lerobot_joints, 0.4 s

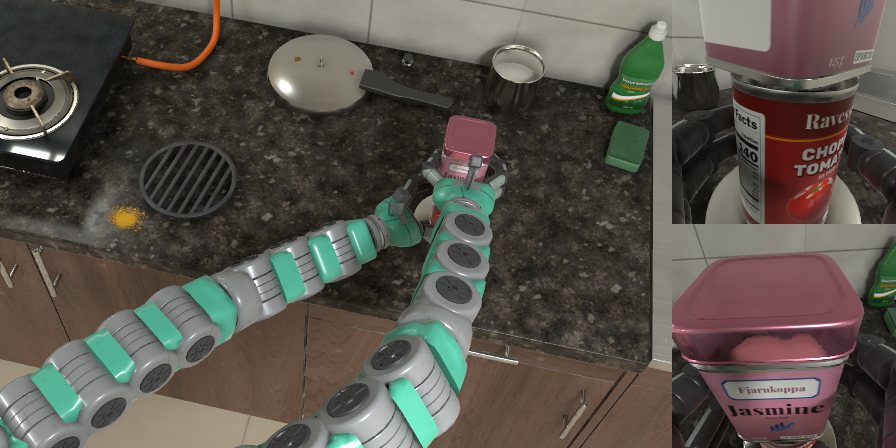R joints 17 7 24 22 48 3 -10, 742 -591 1136, 93 -12 -34, -13 -99 0, 67, tips 0 -48 145, 12 37 146, -12 37 146. L joints -54 26 5 7 -41 -6 126, 747 -584 1028, 58 -82 -5, -82 -58 0, 68, tips 0 47 145, 12 -38 147, -12 -38 147. Camera -150 -393 2218, 57 0 -82, 8 -100 5
{"right_j1.pos": 17.4, "right_j2.pos": 7.2, "right_j3.pos": 24.2, "right_j4.pos": 22.4, "right_j5.pos": 48.0, "right_j6.pos": 3.3, "right_j7.pos": -9.9, "right_grip.pos": 53, "right_thumb_x.pos": 0.0, "right_thumb_y.pos": -47.6, "right_thumb_z.pos": 145.2, "right_index_x.pos": 11.5, "right_index_y.pos": 36.8, "right_index_z.pos": 146.3, "right_middle_x.pos": -11.5, "right_middle_y.pos": 36.7, "right_middle_z.pos": 146.3, "left_j1.pos": -53.9, "left_j2.pos": 25.8, "left_j3.pos": 5.4, "left_j4.pos": 7.3, "left_j5.pos": -40.8, "left_j6.pos": -5.9, "left_j7.pos": 126.3, "left_grip.pos": 54, "left_thumb_x.pos": 0.0, "left_thumb_y.pos": 46.6, "left_thumb_z.pos": 145.5, "left_index_x.pos": 11.5, "left_index_y.pos": -38.2, "left_index_z.pos": 146.5, "left_middle_x.pos": -11.5, "left_middle_y.pos": -38.1, "left_middle_z.pos": 146.6}

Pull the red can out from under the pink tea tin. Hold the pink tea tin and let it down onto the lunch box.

{"right_j1.pos": 18.1, "right_j2.pos": 7.2, "right_j3.pos": 23.5, "right_j4.pos": 22.4, "right_j5.pos": 48.4, "right_j6.pos": 3.5, "right_j7.pos": -9.0, "right_grip.pos": 42, "right_thumb_x.pos": 0.0, "right_thumb_y.pos": -15.7, "right_thumb_z.pos": 139.3, "right_index_x.pos": 11.5, "right_index_y.pos": 10.5, "right_index_z.pos": 139.6, "right_middle_x.pos": -11.5, "right_middle_y.pos": 10.4, "right_middle_z.pos": 139.6, "left_j1.pos": -58.8, "left_j2.pos": 24.4, "left_j3.pos": 9.6, "left_j4.pos": 9.2, "left_j5.pos": -39.2, "left_j6.pos": -7.0, "left_j7.pos": 120.8, "left_grip.pos": 42, "left_thumb_x.pos": 0.0, "left_thumb_y.pos": 16.0, "left_thumb_z.pos": 139.6, "left_index_x.pos": 11.5, "left_index_y.pos": -11.6, "left_index_z.pos": 140.6, "left_middle_x.pos": -11.5, "left_middle_y.pos": -11.5, "left_middle_z.pos": 140.6}
